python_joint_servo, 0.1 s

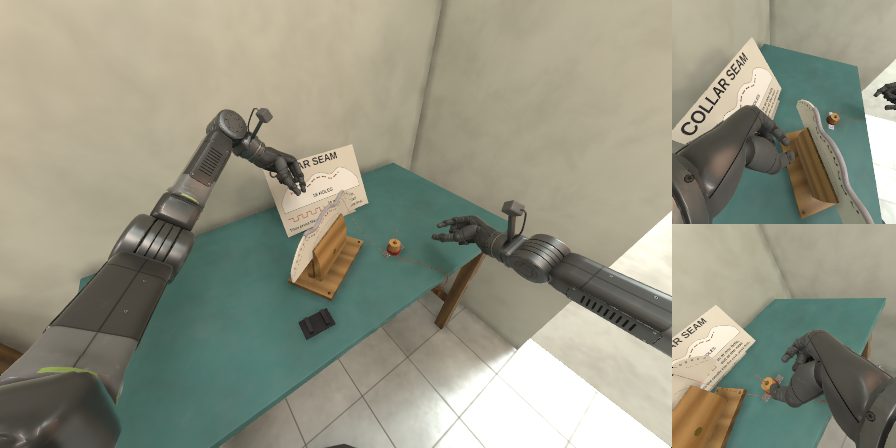R joints 76 46 -84 88 54 -19 100, 647 -120 147, 22 85 -48, 96 -29 -7, 25, tips 15 19 124, 15 74 125, 7 44 74, -10 40 66, -21 39 60. L joints 79 32 -34 47 79 -88 11, 644 264 226, -30 -56 -77, -95 19 23, 1, tips 15 -35 124, 16 -58 126, 6 -44 75, -10 -40 66, -21 -39 59. Torso joints 241. Base. Head 14 35. Camera 123 22 579, 73 20 -65, 25 -97 -2
right.servo_j([1.328, 0.811, -1.462, 1.539, 0.944, -0.326, 1.751])
right.gripper.move(0.025)
right.move_thumb(0.015, 0.019, 0.124)
right.move_index(0.015, 0.074, 0.125)
right.move_middle(0.007, 0.044, 0.074)
right.move_ring(-0.010, 0.040, 0.066)
right.move_little(-0.021, 0.039, 0.060)
left.servo_j([1.380, 0.555, -0.586, 0.815, 1.385, -1.540, 0.185])
left.gripper.move(0.001)
left.move_thumb(0.015, -0.035, 0.124)
left.move_index(0.016, -0.058, 0.126)
left.move_middle(0.006, -0.044, 0.075)
left.move_ring(-0.010, -0.040, 0.066)
left.move_little(-0.021, -0.039, 0.059)
torso.move(0.241)
base.move(0.000, 0.000, 0.000)
head.move(0.249, 0.618)

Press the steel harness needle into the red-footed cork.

right.servo_j([1.352, 0.835, -1.475, 1.561, 0.981, -0.330, 1.733])
right.move_middle(0.007, 0.044, 0.075)
right.move_ring(-0.010, 0.040, 0.065)
left.servo_j([1.379, 0.554, -0.586, 0.814, 1.385, -1.539, 0.184])
left.move_thumb(0.015, -0.034, 0.125)
